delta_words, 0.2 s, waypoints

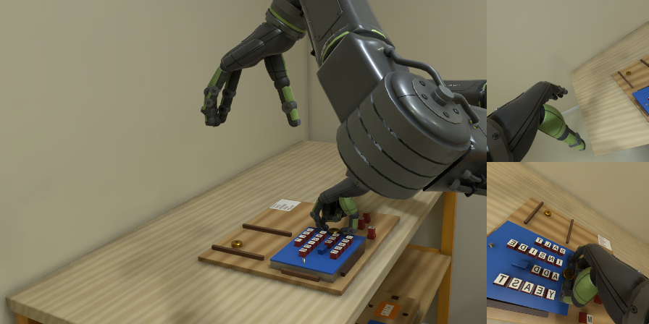R 177 478 1060, -6 99 -10, -76 2 65, 16, tips 15 25 107, 18 67 107, 6 44 69, -10 40 61, -22 39 55. L 10 145 744, 0 100 0, 91 0 -41, 96, tips 15 12 123, 21 -106 124, 4 -106 125, -13 -107 122, -28 -104 102. Base. Camera 515, -1 27 96, 100 5 0

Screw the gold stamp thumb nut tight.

R down 1 tipaway 1 ccw 6 open 1t501500499i499501500m500500503r500500502l500500502 L left 1 tipaway 0 B500500500
